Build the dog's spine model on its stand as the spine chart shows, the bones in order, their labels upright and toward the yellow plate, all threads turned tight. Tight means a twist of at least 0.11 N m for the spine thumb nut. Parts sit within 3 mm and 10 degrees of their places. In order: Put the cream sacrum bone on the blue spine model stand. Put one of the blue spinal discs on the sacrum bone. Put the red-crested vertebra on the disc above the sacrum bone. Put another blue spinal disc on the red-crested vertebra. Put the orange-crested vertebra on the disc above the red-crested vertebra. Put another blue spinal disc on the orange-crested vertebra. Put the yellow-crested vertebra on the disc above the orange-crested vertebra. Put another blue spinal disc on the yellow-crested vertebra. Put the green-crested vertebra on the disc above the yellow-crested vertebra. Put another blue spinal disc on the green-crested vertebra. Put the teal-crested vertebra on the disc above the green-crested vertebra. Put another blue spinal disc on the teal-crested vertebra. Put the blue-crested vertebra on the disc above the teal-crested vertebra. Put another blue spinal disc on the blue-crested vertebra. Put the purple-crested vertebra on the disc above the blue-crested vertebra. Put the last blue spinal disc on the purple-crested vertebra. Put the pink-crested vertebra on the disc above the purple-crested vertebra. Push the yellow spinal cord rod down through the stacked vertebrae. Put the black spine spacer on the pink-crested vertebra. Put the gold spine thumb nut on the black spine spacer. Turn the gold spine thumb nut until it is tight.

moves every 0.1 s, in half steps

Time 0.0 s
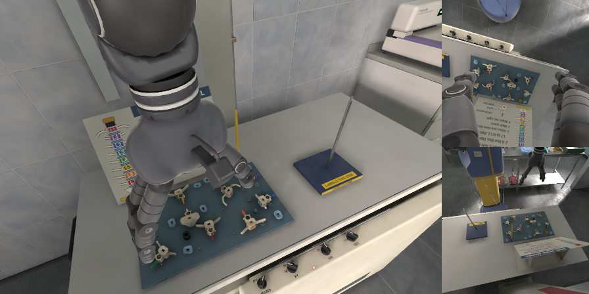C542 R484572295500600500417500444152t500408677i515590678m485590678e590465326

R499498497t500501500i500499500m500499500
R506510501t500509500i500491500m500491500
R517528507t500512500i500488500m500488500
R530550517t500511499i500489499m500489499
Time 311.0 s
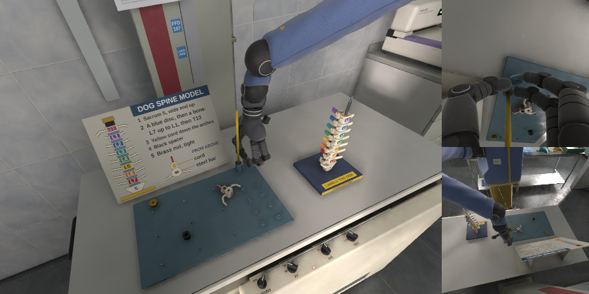C542 R509642387490598486558494419010t500481658i515521661m485507659e616507387

hold
R520490502t500502499
R540482507
R558470508500496500500
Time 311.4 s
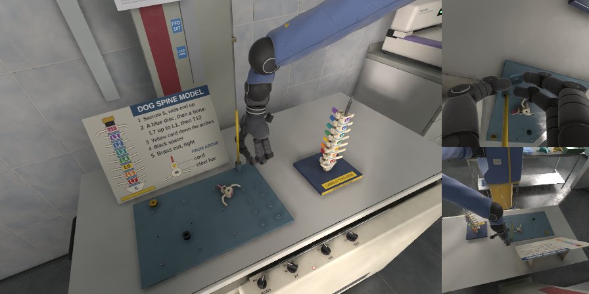C542 R513641388490598486558495419010t500481659i515521661m485507659e620506387

R564458504501490498500e564490493
R566440501503482499500e570490490
R563426494503474499500
R561416491502468497500t500503499i500494497
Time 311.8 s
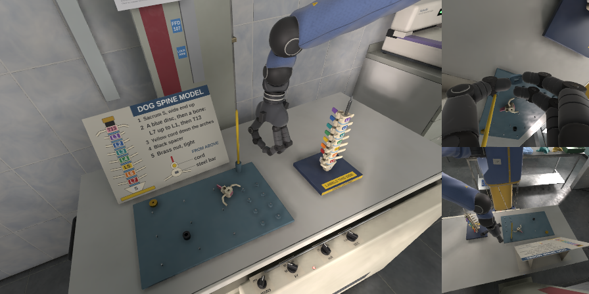C542 R527629389491599486568496426011t500481659i515521661m485507659e635502384

R554410487502466497500t500504499i500493497m500499500
R550408485502464497500
R552408486501460498500t500505498e537440463
R550410485501460498500i500492496m500499499
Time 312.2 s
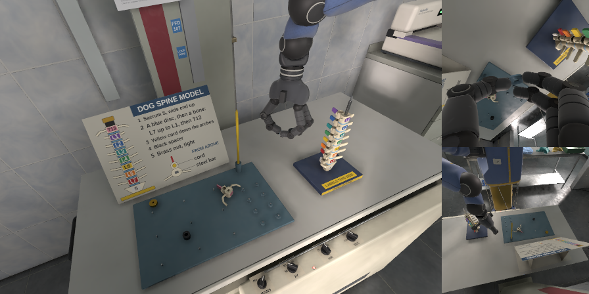C542 R539611386495599487585497447010t500481659i515521661m485507659e645490377

R550408485499458497500
R550408485500456496500
R550410485500454496500e527444458
R555412485499452497500e528444454
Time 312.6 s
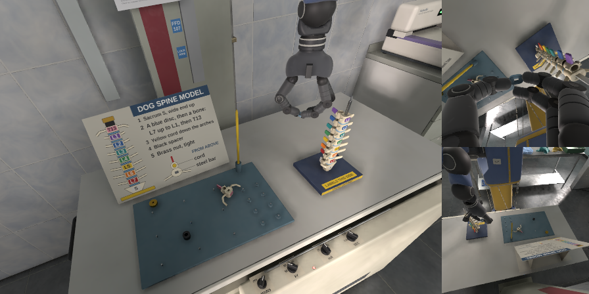C542 R550592383500599487597497475010t500481659i515521661m485506658e653478368

R559414485498450496500e531448453
R565422487498450496500e530454455
R568432486496450495500e531456453
R570448487496452495500e528454451
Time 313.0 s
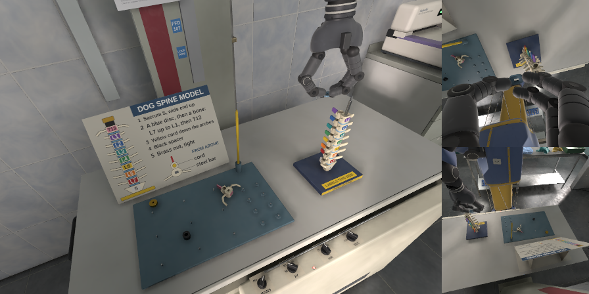C542 R564576381506599487599496512010t500481659i515521661m485506658e662468357

R566468489496458495500e527468460
R555488492498468496500e526488478
R544504495498476496500e522500490
R530510496498486496500
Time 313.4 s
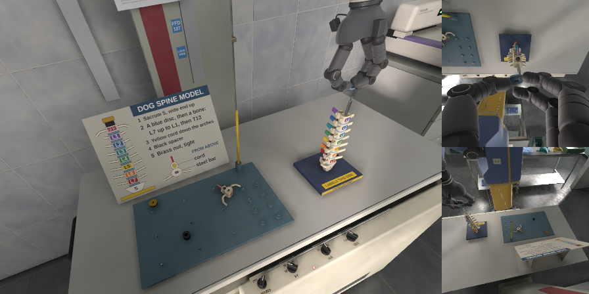C542 R576573380510599487593495536010t500481659i515521661m485506658e668464351

R516512496499494497500
hold
hold
hold
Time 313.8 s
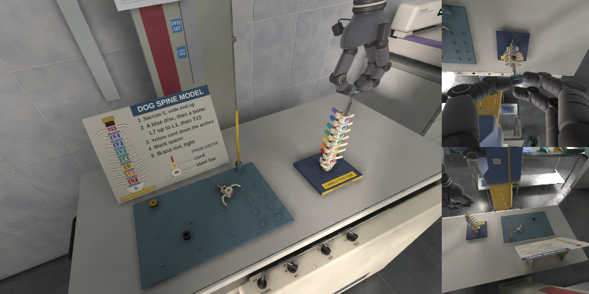C542 R579575380511599487592494538010t500481659i515521661m485506658e669465351

R497498498500514500500
R497500498500526500500
R497502498500532500500
R497502498500528500500
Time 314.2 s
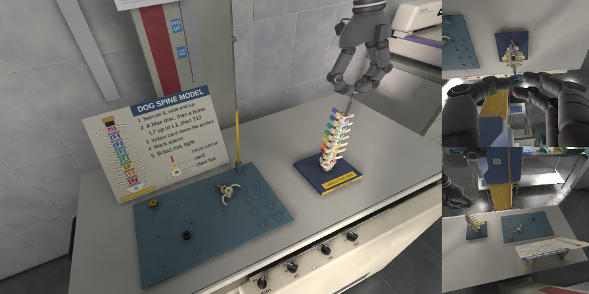C542 R578576380509598485597494524010t500481659i515521661m485506658e670467352

R497504498500520500500
R497506498500512500500
R498510496
R498514496e501508505
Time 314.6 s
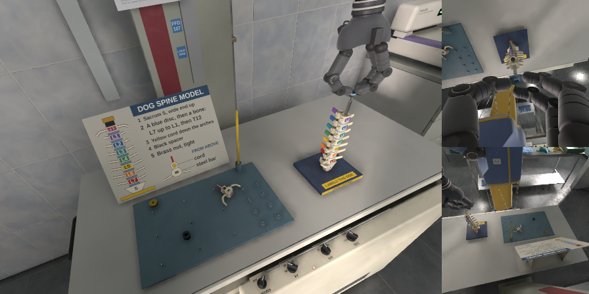C542 R578578380508598484599494514010t500481659i515521661m485506658e671469353

R499514497
R499512497
hold
Rt500503499i500494497
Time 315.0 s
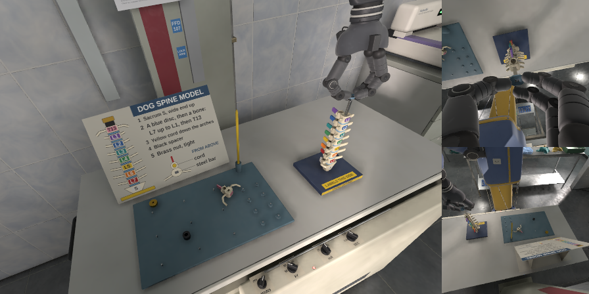C542 R578580380508598484599494514009t500482659i515520660m485506658e671470354

Rt500502499m500501500
Rm500501501
R498498496
R498508496
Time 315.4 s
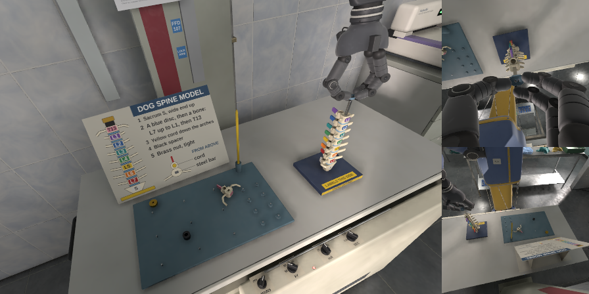C542 R578581380508598484599494514009t500482659i515520660m485507659e671470354

R499520497
R499534497t500502499i500496498m500501500
R499542497i500496499
R499538497e501520514
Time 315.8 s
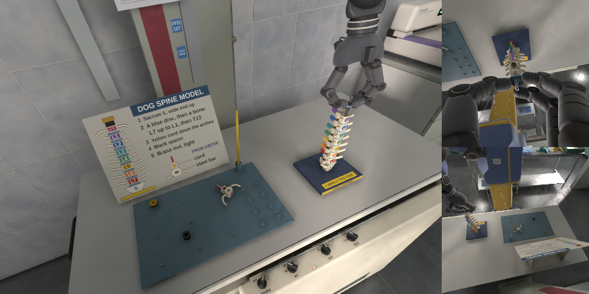C542 R578588380508598484599494514010t500481659i515520660m485507659e671474357

R499528497e501514510
R499518497
R499510497
R499502497
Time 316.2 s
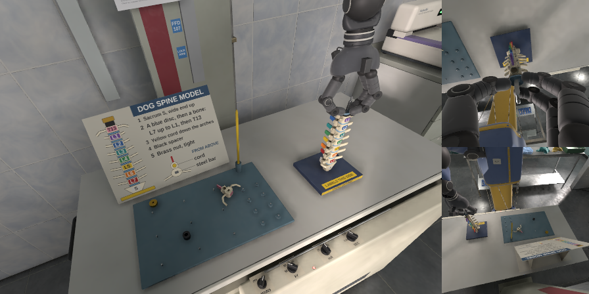C542 R578593380508598484599494514010t500481659i515520660m485508659e671475358

hold
R499498497
hold
Rt500502499i500497499
Rt500501500i500499500
R499496497t500499500i500501500m500501500
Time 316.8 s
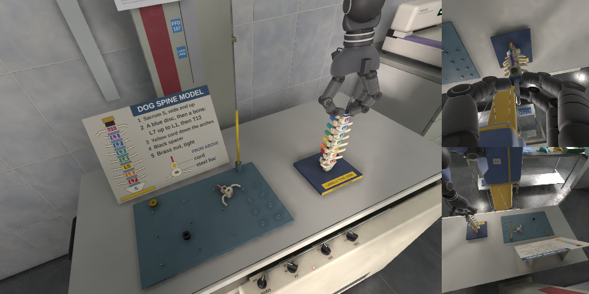C542 R578593380508598484599494514010t500481659i515520660m485508659e671476358

Rt500498500i500502500m500503500
Rt500496500i500504500m500504500
Rt500495500i500506500m500507500
Rt500491500i500510500m500517501
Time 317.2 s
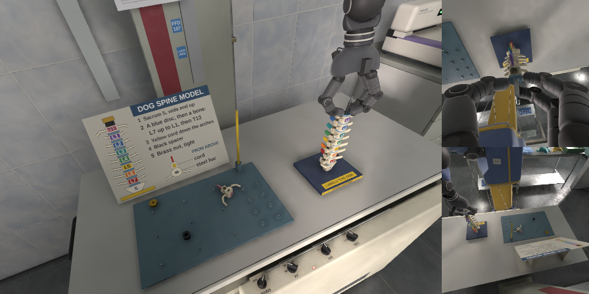C542 R578593380508598484599494514016t500478660i515522660m485511659e671476358

Rt500494500i500506500
Rt500496499i500501500
Rt500499499
Rm500502500
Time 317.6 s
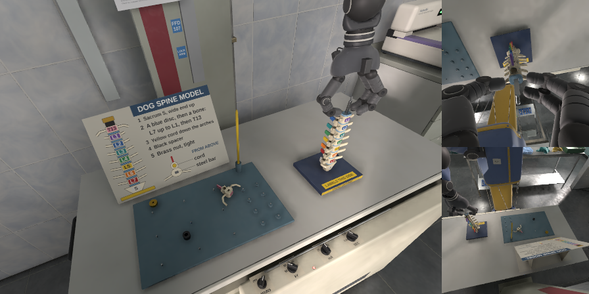C542 R578593380508598484599494514034t500471659i515528660m485527660e671476358

hold
hold
R499498497
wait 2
R499494497
R499484497
R498472496
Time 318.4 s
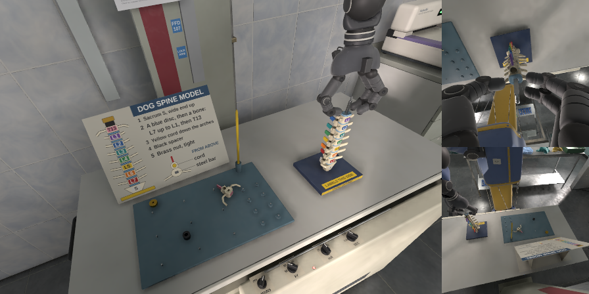C542 R578592380508598484599495514034t500471658i515527660m485527660e671475358

R498454496
R499438497e503474479
R499430497e500470475
R499432495e498472478
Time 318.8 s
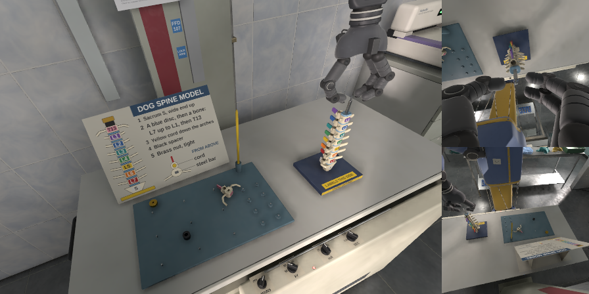C542 R578580380507599485599495514034t500471658i515527660m485527660e672470353

R499458497
R498484499
hold
hold
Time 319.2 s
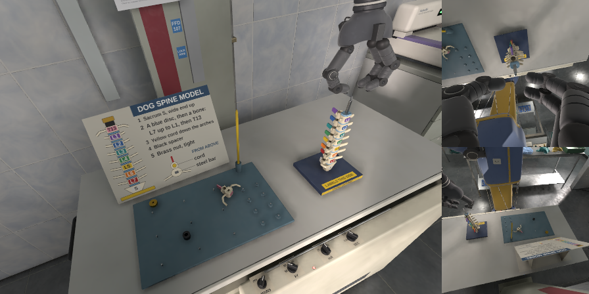C542 R578575380508598484599495514034t500471658i515527660m485527660e671468352

R499482495
R499466495
R498464496
R499474497
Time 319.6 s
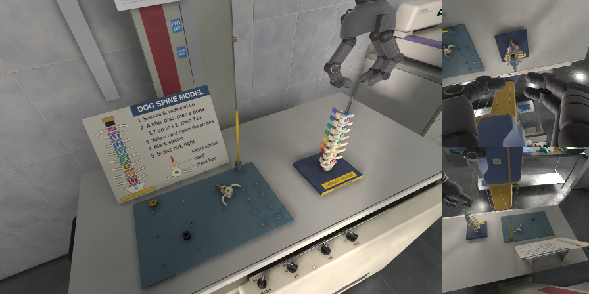C542 R578571380508598484599495514034t500471658i515527660m485527660e671466350

hold
R499494497
hold
hold
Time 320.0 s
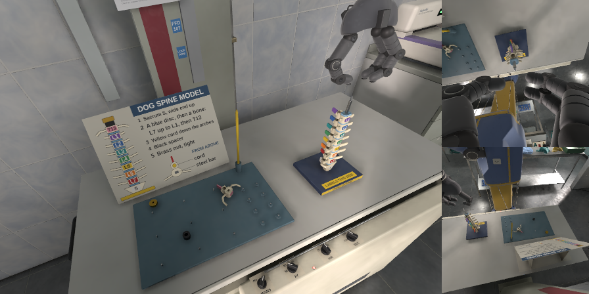C542 R578569380508598484599494514034t500471658i515527660m485527660e671465350

Rt500498503i500503503m500503503
Rt500486512i500516512m500516512
Rt500464520i500538519m500538519
Rt500452516i500548515m500548515
Rt500458506i500540506m500540506
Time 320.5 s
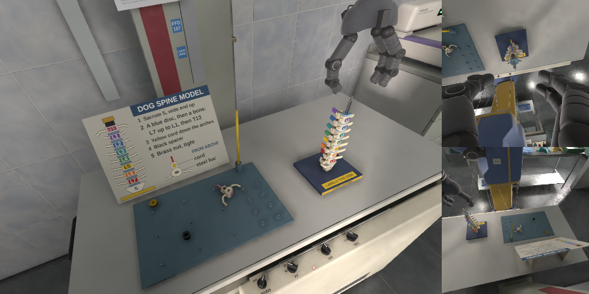C542 R578569380508598484599494514104t500436679i515563680m485563679e671465350

Rm500522500
Rt500486497i500513498m500514498
hold
Rm500504499
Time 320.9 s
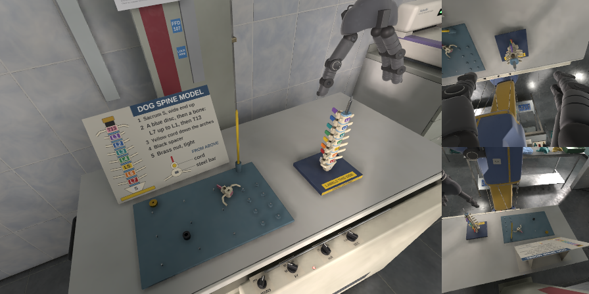C542 R578569380508598484599494514152t500410677i515588679m485589679e671465350

hold
R496490495501510498500t500509500i500492500m500491500
R491474492504524498500t500512500i500488500m500488500
R479466488506540494500t500511499i500490499m500489499e490482490
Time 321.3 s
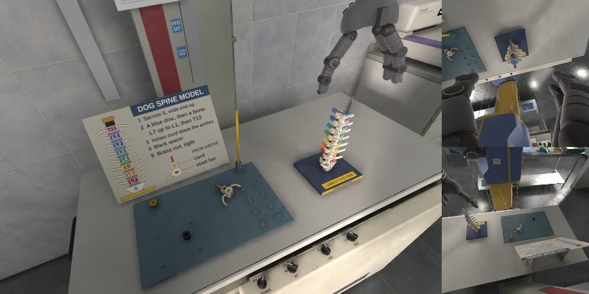C542 R577568379508598484599494509149t500414677i515585679m485585679e671464349

R465468485507554492500t500509499i500490499m500490499e472460480
R451478481508564491500t500507500i500489500m500489500e463466488
R440490480508570491500t500506500i500488500m500488500e464488507
R436504482508570493500t500506500i500488500m500488500e465504521
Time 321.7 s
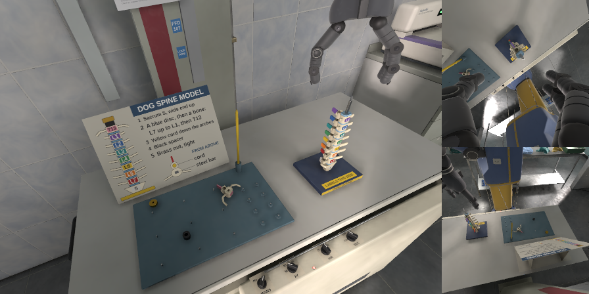C542 R569562376507599486594488468122t500425677i515571678m485570678e663458347

R437514485508568493500t500507500i500489500m500488500
R440520484507564495500t500508500i500488500m500488500
R437524485507562495500t500508500i500488500m500488500
R439528486505560496500t500509500i500488500m500488500e458520534
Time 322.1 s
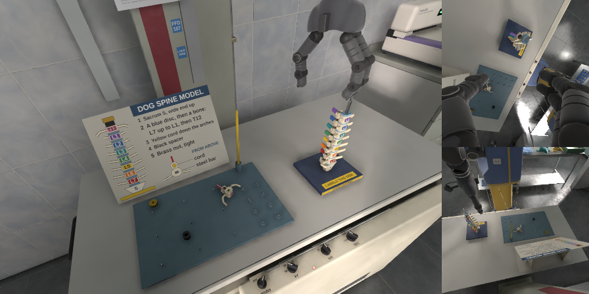C542 R554567374506599489562488423096t500435677i515554678m485554678e654460353

R438532488505558496500t500509500i500488500m500488500e458520534
R441536490506556497500t500509500i500488500m500488500e460524535
R446538490506554497500t500509500i500488500m500488500e462528534
R447540488505554499500t500510500i500488500m500489500e461530533
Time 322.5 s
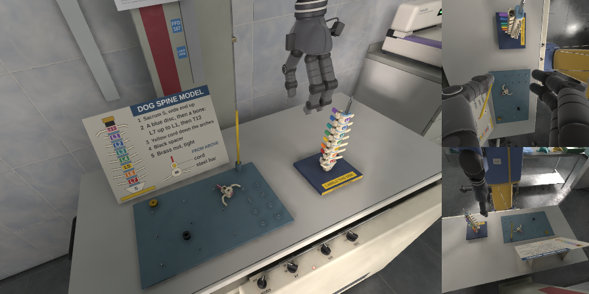C542 R543574372506599490529489405074t500445677i515542678m485541678e643463360

R446540490505554499500t500512500i500495500m500495500e459530532
R448542491505552499500t500512500i500495500m500495500e456530533
R449544489504550498500t500512500
R450544490505550499500t500502500
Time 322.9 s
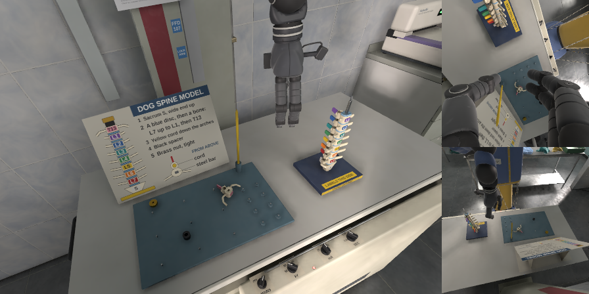C542 R530584371505600492486492401049t500461677i515532678m485532678e633469366

R450546490505552499500t500510498i500491498m500491498
R453544489505550499500t500502500i500499500m500499500e457534526
R453546489505550499500t500510498i500494499m500495499e454532524
R453546489504552500500t500501501i500504501m500504501e456536525
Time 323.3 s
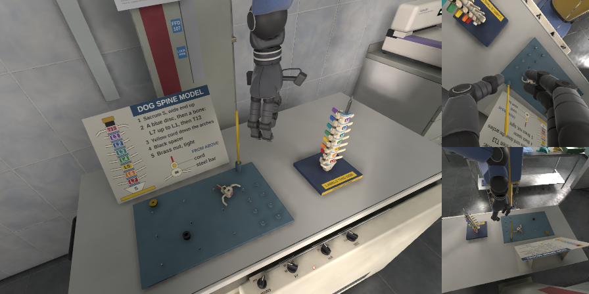C542 R520595369504600494450496414038t500467676i515528678m485528677e622475372

R451548488503552499500
R454548488504552500500
R455550486505552499500
R457548487504552500500
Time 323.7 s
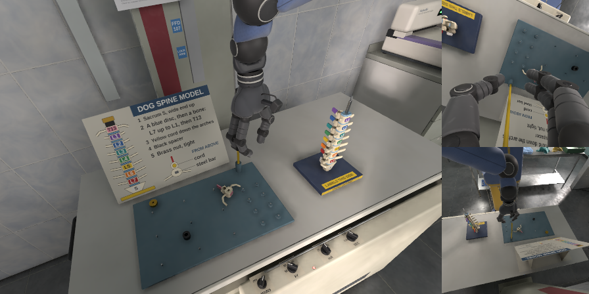C542 R510606367503600495421499439041t500467677i515531678m485531678e611483377

R455550486504552500500e457542519
R458550485504554500500e456540516
R459550483504554500500e455548518
R461550484504556500500e458550517
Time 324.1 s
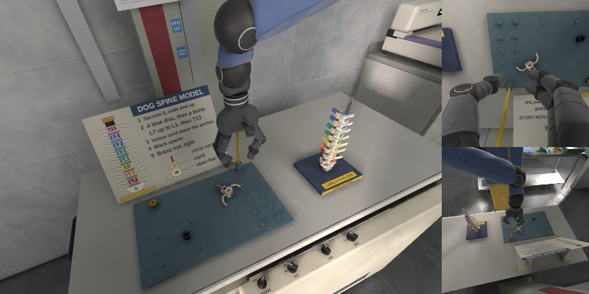C542 R501617365502600496403501475041t500467677i515531678m485531678e601492381

R462552485504556500500e459550516
R462554483503558502500e459552516
R464554482503560502500e462554515
R469552485503556502500e465552512
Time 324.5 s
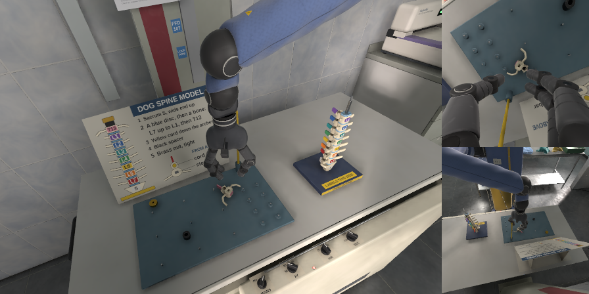C542 R493629362501600498402501518041t500467677i515531678m485531678e591502384

R477544487503548502500
R485532489503538502500
R493522492502526501500
R499512495502516501500
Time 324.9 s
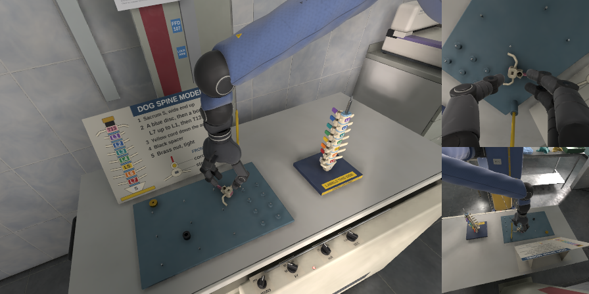C542 R490636360500600499410500544041t500467677i515531678m485531678e587510385

R499504497
hold
hold
R500508496
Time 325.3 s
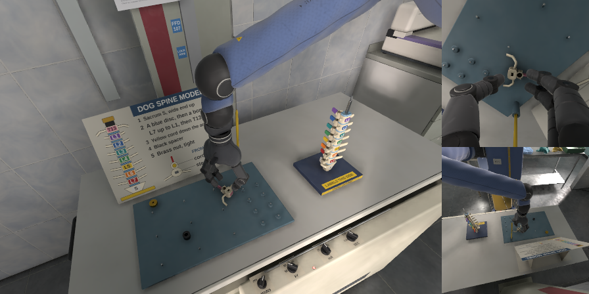C542 R489638360500600500412500548041t500467677i515531678m485531678e587510386

R500520496
R502528497
R501528498
R499524497e492514502
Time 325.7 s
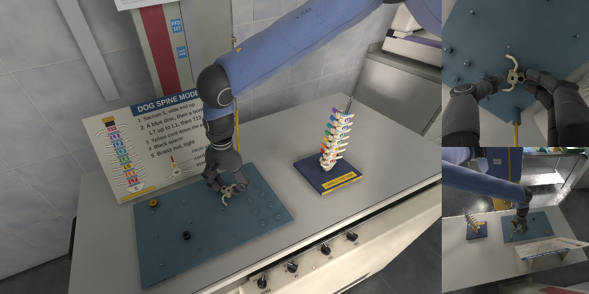C542 R490644360500600500412500548041t500467677i515531678m485531678e586514387

R499518497e491508500
R498512496e495512501
R499508497500500500500
hold
